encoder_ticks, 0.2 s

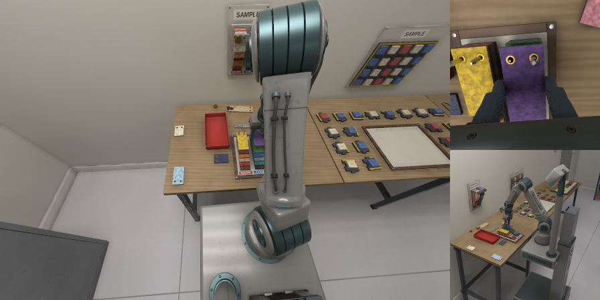R joints -15 26 -28 124 29 35 -34, 473 -53 86, 5 6 -100, -2 -100 -6, 47. Torso joints 496. Base. Head -5 56. Camera -7 144 695, 56 -5 -83, -9 -100 0
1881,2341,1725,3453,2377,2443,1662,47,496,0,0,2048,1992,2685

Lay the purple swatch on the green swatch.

1870,2353,1738,3489,2393,2352,1658,37,495,0,0,2048,1992,2685
